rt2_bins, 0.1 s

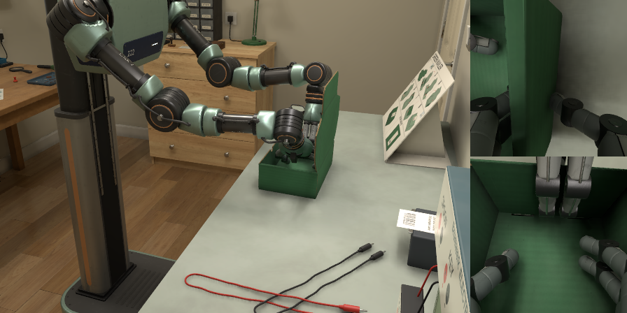R 621 3 27, 1 71 -71, 99 6 8, 64, tips 0 -41 146, 12 41 146, -12 40 147. L 628 78 27, 1 -30 -95, 0 95 -30, 3, tips 0 8 141, 12 -12 145, -12 -12 145. Base. Camera 873 -1243 601, -31 86 -41, 94 34 0

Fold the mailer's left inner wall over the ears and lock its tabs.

0 128 137 128 137 133 121 121 128 128 128 128 128 128 128 128 128 128 128 128 128 128 128 255 128 128 128 128 128 128 128 128 128 128 128 128
